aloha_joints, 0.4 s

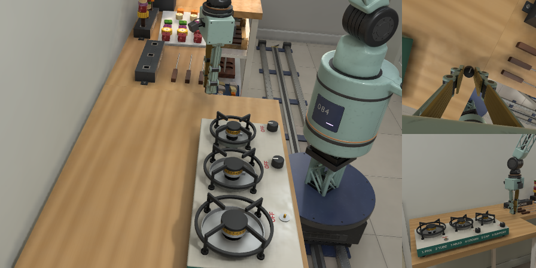R joints 18 26 125 0 28 9, 595 -181 69, 1 0 -100, -44 -90 0, 30. Torso joints 28. Base. Camera 1414 718 743, -54 -61 -59, -78 62 7
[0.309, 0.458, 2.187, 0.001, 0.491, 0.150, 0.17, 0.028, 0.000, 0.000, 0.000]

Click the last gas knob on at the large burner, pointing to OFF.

[0.200, 0.369, 2.096, 0.001, 0.676, 0.259, 0.12, 0.028, 0.000, 0.000, 0.000]
